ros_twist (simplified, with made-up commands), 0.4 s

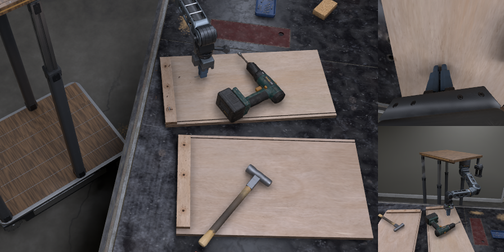R 593 -545 31, 1 -1 -100, -27 -96 1, 7. Camera -333 -1556 1728, 36 41 -84, 80 -60 4

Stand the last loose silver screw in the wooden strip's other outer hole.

twist: {linear: {x: -0.007, y: 0.000, z: 0.030}, angular: {x: -0.08, y: -0.31, z: -0.04}}
gripper: {position: 0.005}
